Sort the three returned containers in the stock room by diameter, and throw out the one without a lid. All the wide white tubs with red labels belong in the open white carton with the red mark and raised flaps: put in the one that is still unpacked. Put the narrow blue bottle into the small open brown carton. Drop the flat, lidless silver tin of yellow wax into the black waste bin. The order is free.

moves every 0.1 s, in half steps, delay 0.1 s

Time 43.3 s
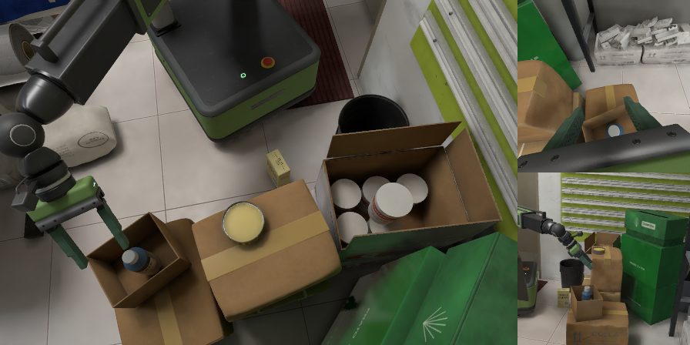C568 R415667273530573438410500457073e405618338

R618460481481508491500
R631458486478510490500
R642456494479510492500
R646458504479510492500
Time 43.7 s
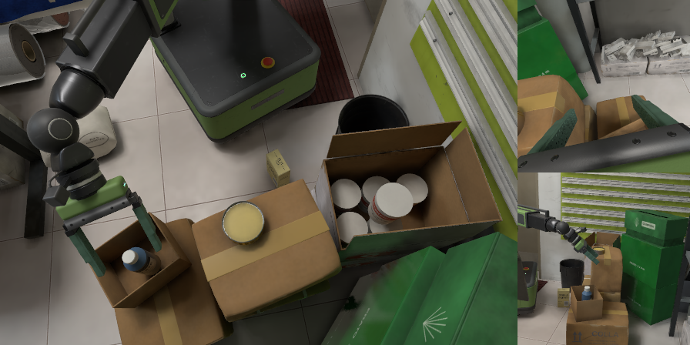C568 R431662270530565430408500461108e419618340

R644462515482510493500
R643466527484512494500
R640472541487512495500
R636476551489512496500
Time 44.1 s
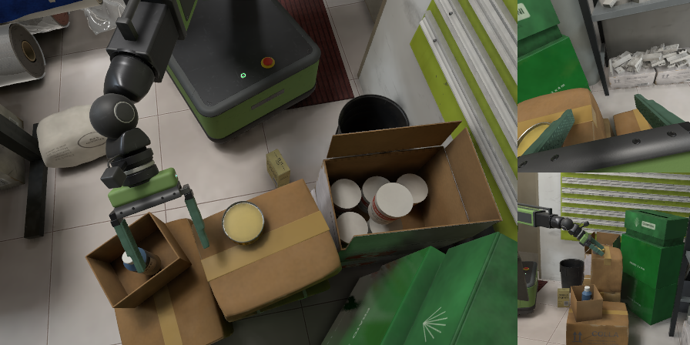C568 R454656271527557423406500467110e440618348

R624482559492510497500
R610486561495510498500
R585492554497508499500
R563494544499506498500
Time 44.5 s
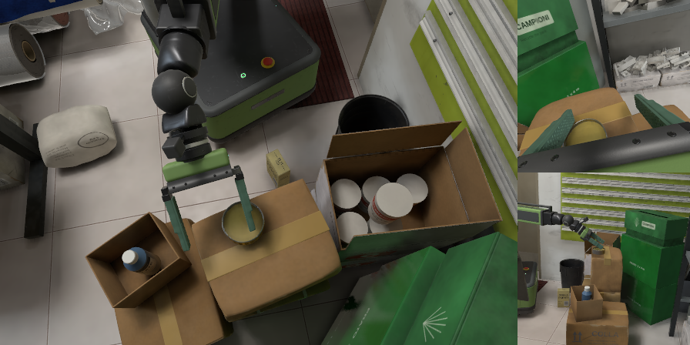C568 R474653279523553418404500473110e460618359

R537496530
hold
R508498508500500500500
hold
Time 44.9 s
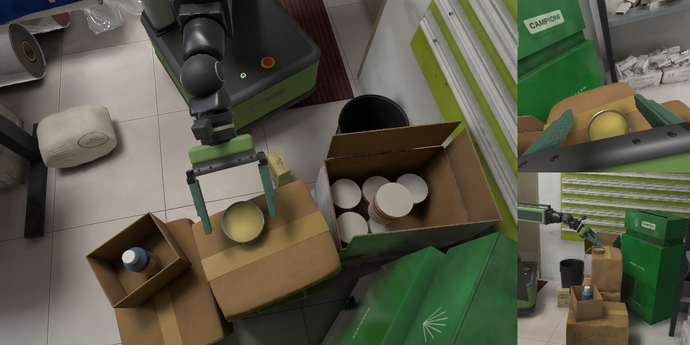C568 R482653285521552417403500476110e467618365

hold
hold
R498510501505500502500
R499522503512500503500
R497538503519500505500
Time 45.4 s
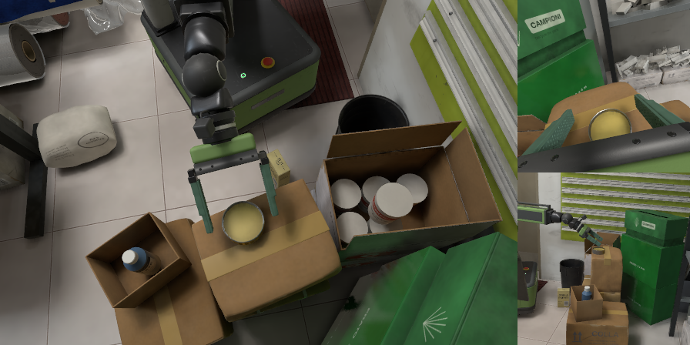C568 R482653285521553418403500476110e468618366

R496548506527500506500
R496552506529500507500
R496550506527500508500
R498540505523500507500
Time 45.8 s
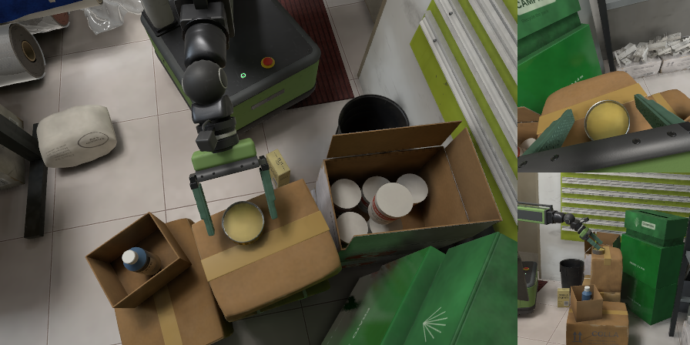C568 R482660286519563424403500475110e468618361

R498532505519500505500
hold
R499510503
hold
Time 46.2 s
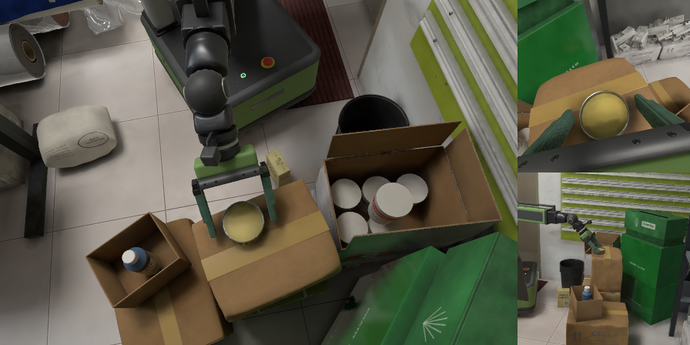C568 R482665286517571432403500475110e469618357

hold
hold
R500500500501500502467
hold
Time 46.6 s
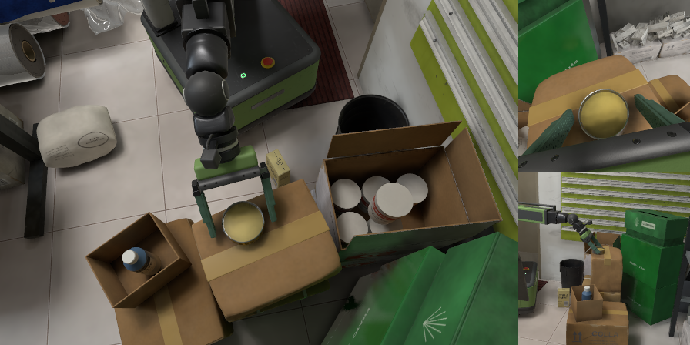C568 R482666286517572433403500476110e469618357

hold
hold
hold
hold
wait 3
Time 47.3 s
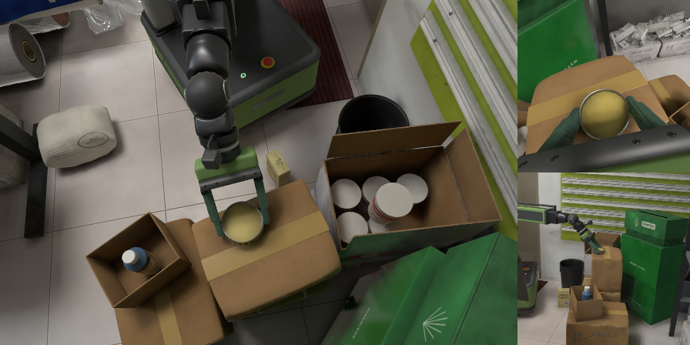C568 R482666286517572433403500476082e469618356

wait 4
R501496502
hold
R501492502
R499478503e498482501
R498462501e498464501
R498450501e498452501
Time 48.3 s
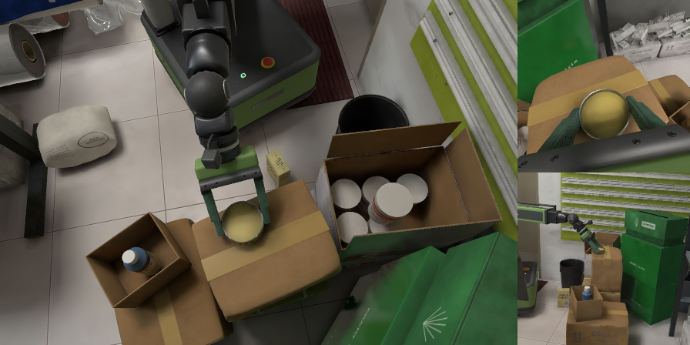C568 R482665286517572433403500476082e469617356

R501448502e499452503
R501460502e501464502
Re501480502
hold
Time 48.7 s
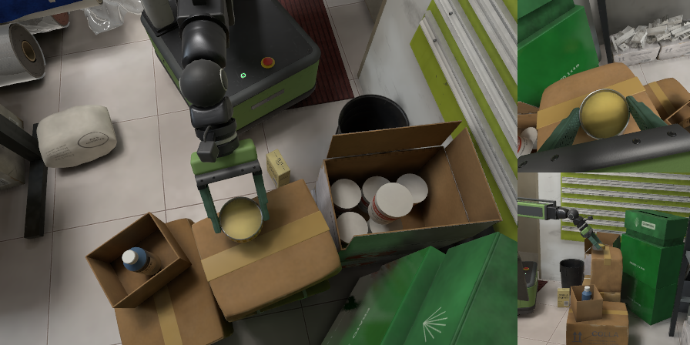C568 R482658286517572433403500476082e469610356

hold
hold
R520496506497494499500
R542496512499486498500
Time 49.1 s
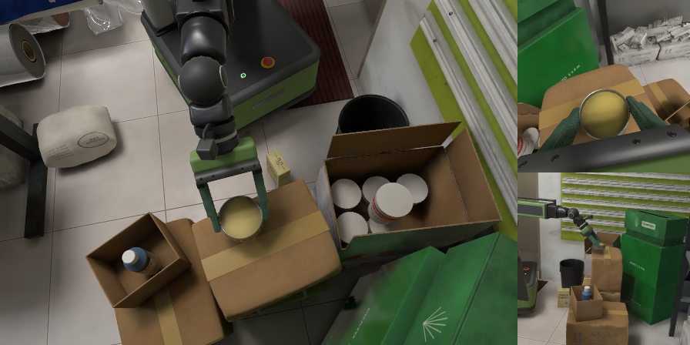C568 R482657286517572433403500476082e469609356

R575498522499476498500
R601498532500466500500
R624498544500458500500
R637498553500452500500
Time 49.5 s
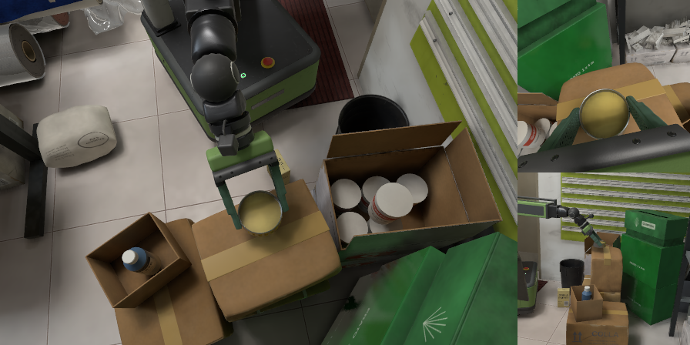C568 R493657289526572436407500463082e473609357

R643498562499448498500
R644498568499448498500
R640498576499448498500
R637498582499448498500
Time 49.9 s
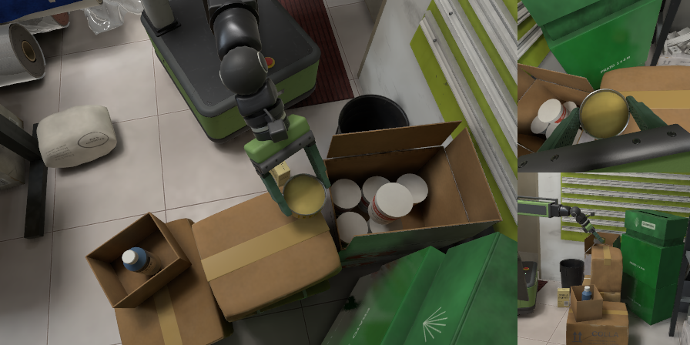C568 R515657299541572445420500440082e482609360

R631498589499446498500
R626498593499446498500
R620498600499446498500
R615498602499446498500
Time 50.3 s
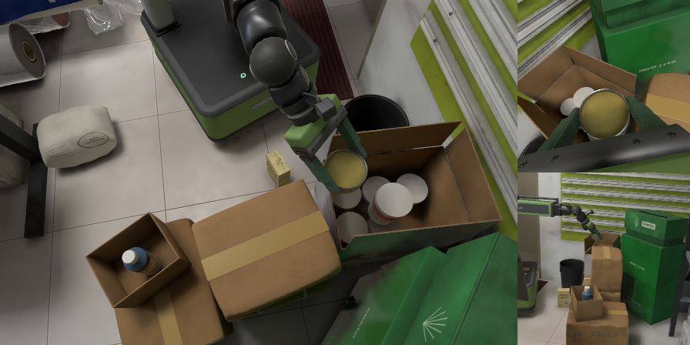C568 R536657312555572459440500420082e492609363

R609498609500446500500
R604498612500446500500
R595498618500448500500
R589498618500448500500
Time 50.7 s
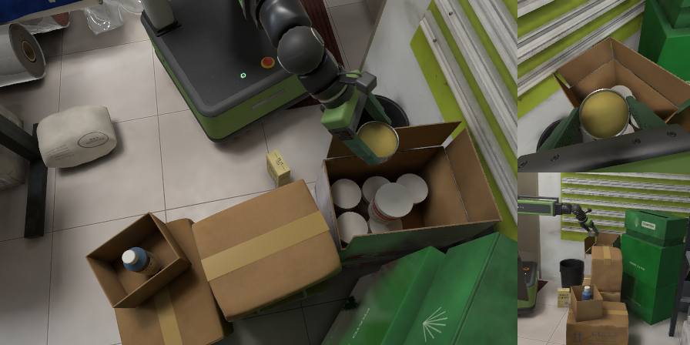C568 R553657328564573476466499406082e500609368

R583498623501448497500
R574498625501446497500
R566498626502446499500
R561496628500446500500
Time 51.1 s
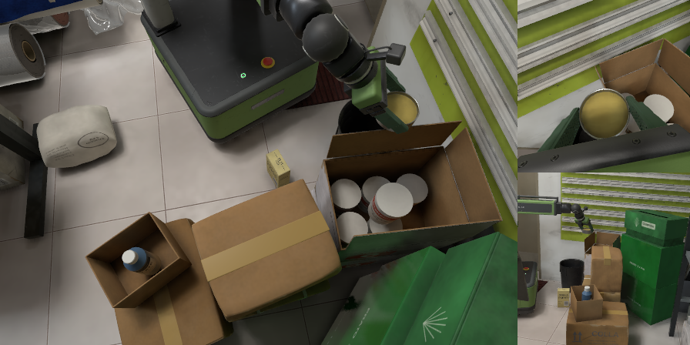C568 R566657347569572495493499400082e509609373

R555496629500448500500
R547496628500448500500
R537498619502450499500
R530498607502454499500
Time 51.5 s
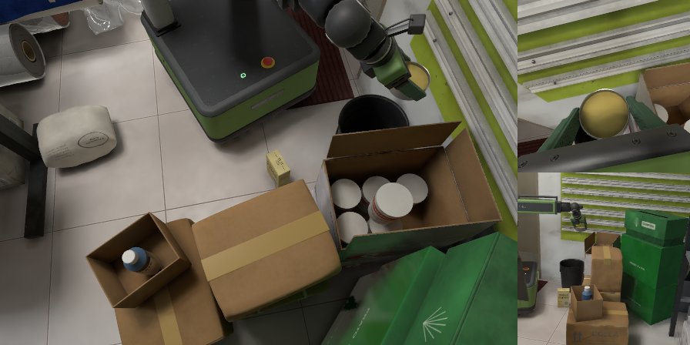C568 R574657364568572511518499402082e516609379

R521498587502464499500
R514500566500472500500
R508500542
hold
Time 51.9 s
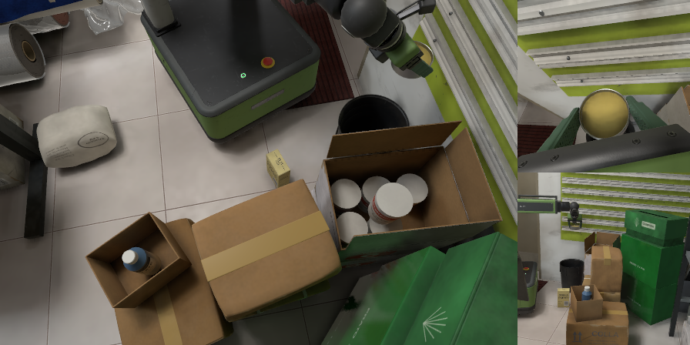C568 R578657379564572526538499408082e522609383

hold
R499498503502498499500
hold
hold
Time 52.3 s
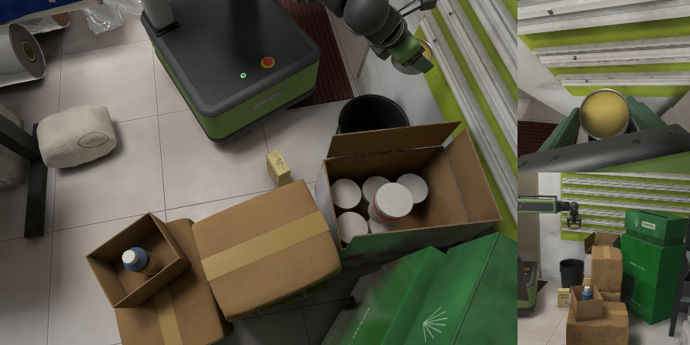C568 R579657382563573529542500409082e523609384

hold
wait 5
R499502503
R499508503e499510503
R501518502e498520501
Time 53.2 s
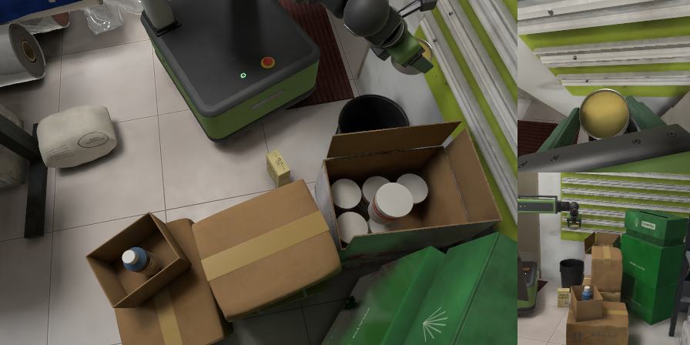C568 R579657382563572529542500409082e523609383

R500530500e500532500
R500542500e500544500
R500554500e501552502
R501564502e503558503
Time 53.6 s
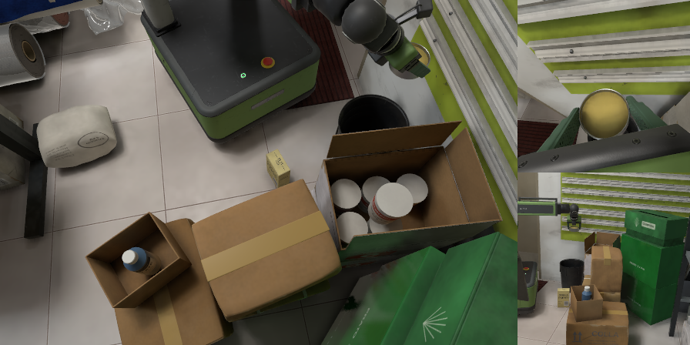C568 R579661382563572529542500409082e523613383

R501574502e506560504
R499574503e504562505
R498570501e502562504
R498568501e501562502
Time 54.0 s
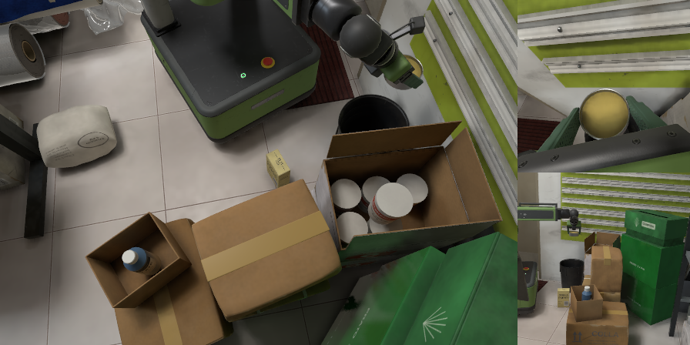C568 R579673382561573529542500409082e524622384

R500568500e501562502
R500566500e501562502
R500566500e501562502
R500566500e501562502
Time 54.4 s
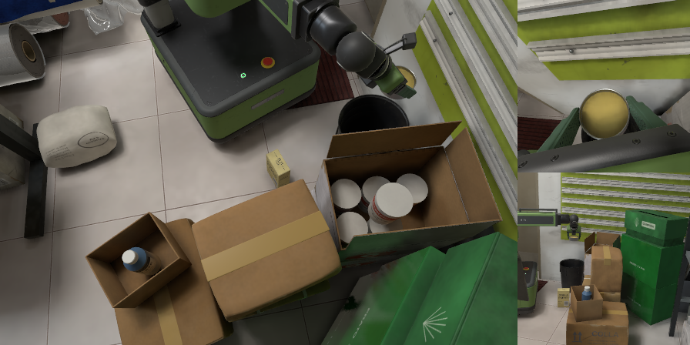C568 R579683382561574529542500409082e524632384

R498566501e499562503
R498566501e499562503
R498566501e499562503
R500568500e501562502
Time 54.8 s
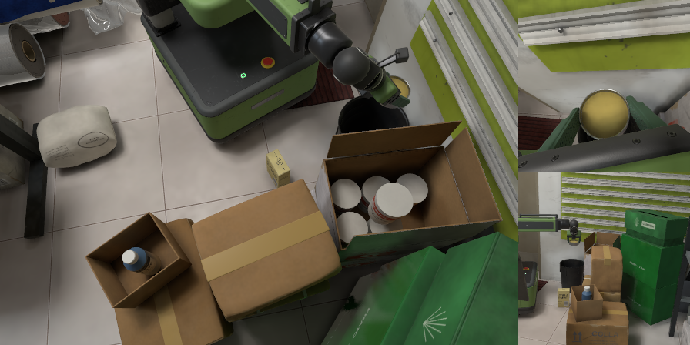C568 R579693382562573529542500409082e524642384

R500568500e501562502
R501568502e501562502
R501568502e501562502
R501566502e501562502
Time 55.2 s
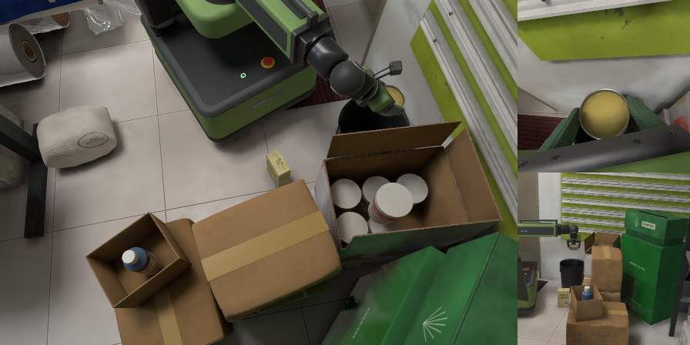C568 R579703382561574529542500409082e524652384

R500566500e501562502
R498568501e501562502
R498568501e500562500
R498564501e498562501
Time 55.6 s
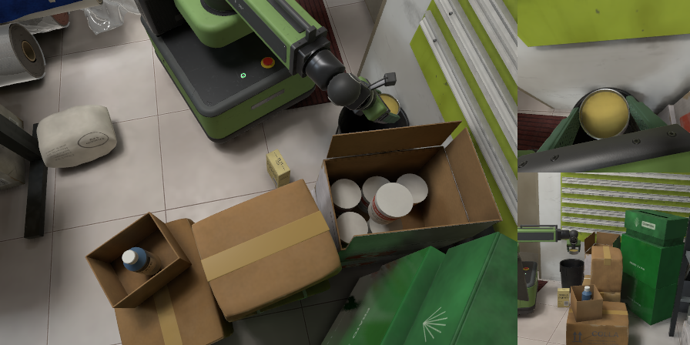C568 R579713382561574529542500409082e524662384

R500556500e495562498
R500544500e495552498
R500530500e496536500
hold
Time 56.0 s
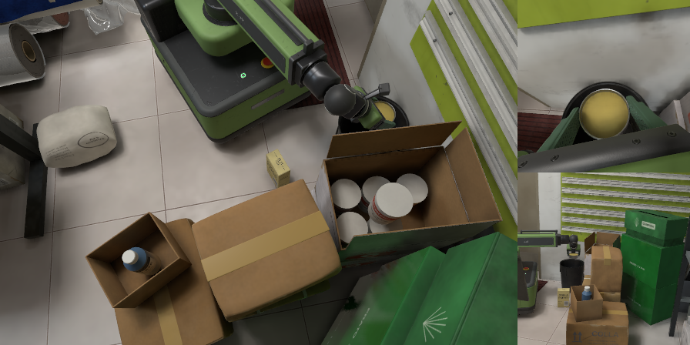C568 R579722382562572529542500409082e523672383

hold
hold
hold
R500500500500500500528
hold
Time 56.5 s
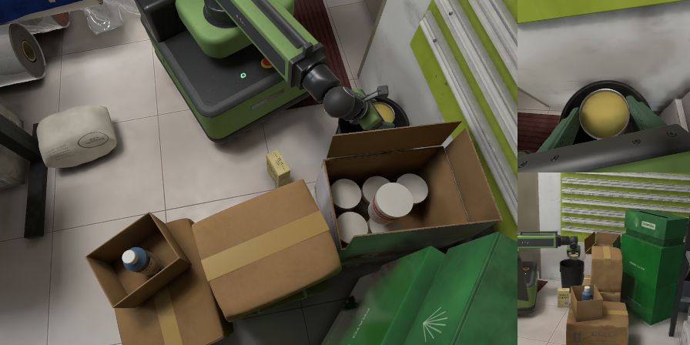C568 R579723382563572529542500409082e523674383

hold
hold
hold
hold
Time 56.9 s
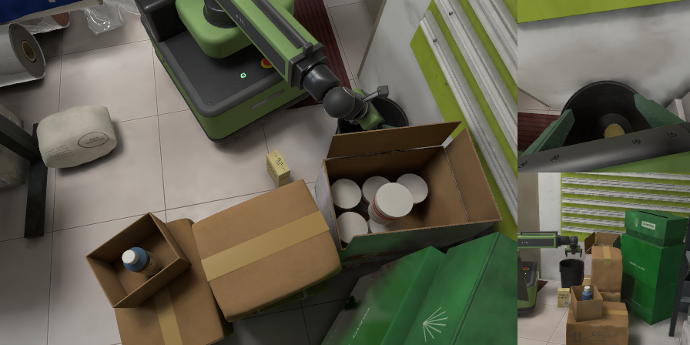C568 R579723382563572529542500409110e523674383

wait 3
R500496500
R500484500e499486503
R500466500e499468503
R501446502e496452502
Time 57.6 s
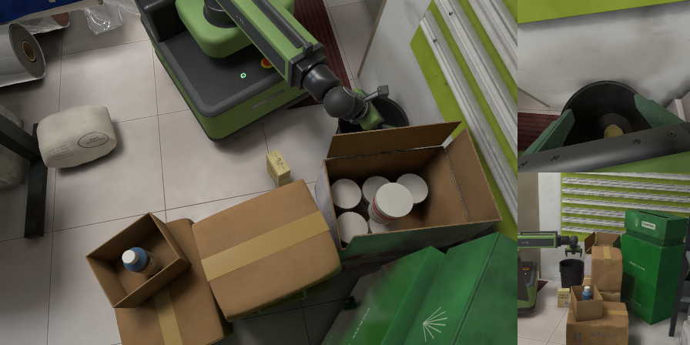C568 R579722382563572529542500409110e523674383

R501432502e494442501
R498426501e494440501
R498428501e496438500
R500438500e501438502
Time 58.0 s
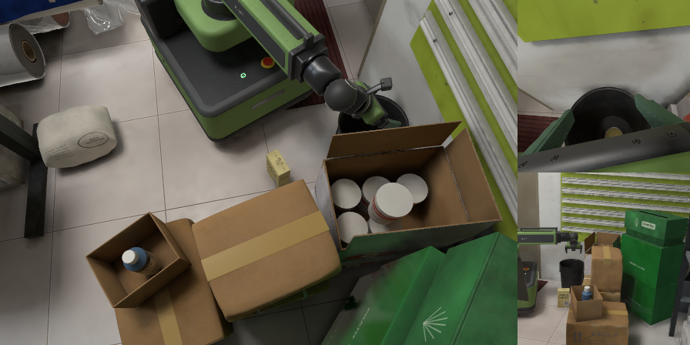C568 R579714382563571530542500409110e523666383

R500456500e504450505
hold
hold
hold
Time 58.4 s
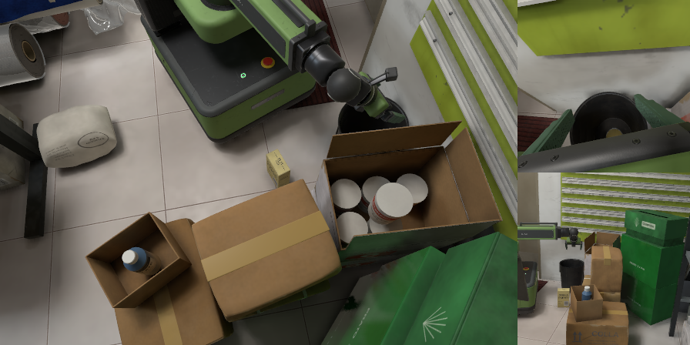C568 R579706382563572529542500409110e523657383

hold
hold
hold
hold
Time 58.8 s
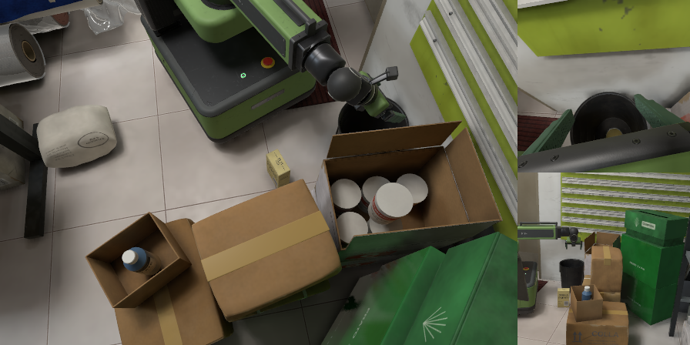C568 R579705382563572529542500409110e523657383

hold
hold
hold
hold
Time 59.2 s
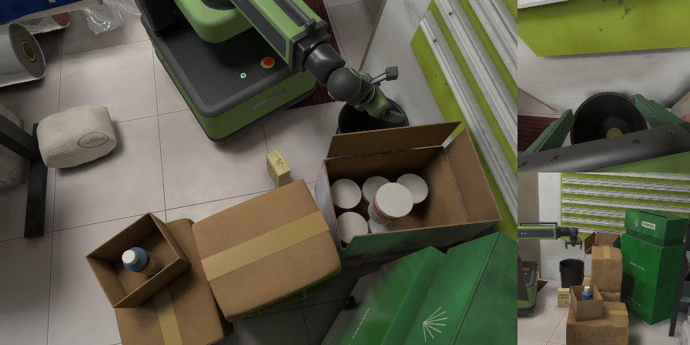C568 R579705382563572529542500409110e523657383

done
